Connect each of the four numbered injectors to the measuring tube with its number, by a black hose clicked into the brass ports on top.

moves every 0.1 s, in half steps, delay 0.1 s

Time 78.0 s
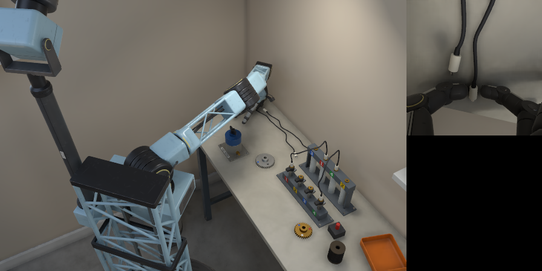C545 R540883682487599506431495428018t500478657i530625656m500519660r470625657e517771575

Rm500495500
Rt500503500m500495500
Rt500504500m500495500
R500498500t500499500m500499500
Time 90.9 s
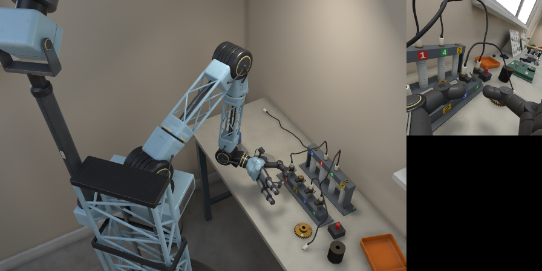C545 R561848528588520458461482410027t500473658i530624657m500524660r470624657e509722565

R488496472485500557500
R491496466490502557500
R495494456496502557500
R497492451500500555500
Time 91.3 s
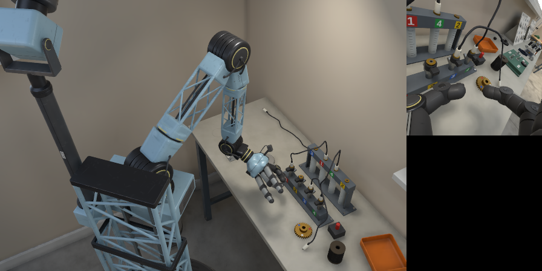C545 R558848522575548454473459413027t500473658i530624657m500524660r470624657e506702550

R498490443506500552500
R501488435508498549500
R504488426513498545500
R503488421514496541500
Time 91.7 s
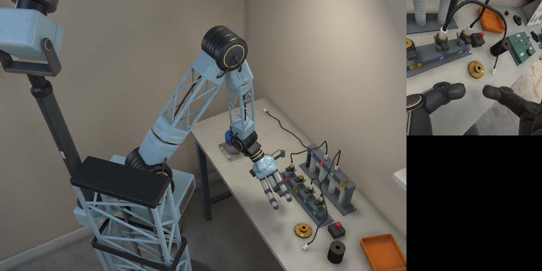C545 R557847510554572457490455411027t500473658i530624657m500524660r470624657e502685529

R503490421515494536500e482454400
R503492418516492532500
R505494419519492526500
R506498423519490521500
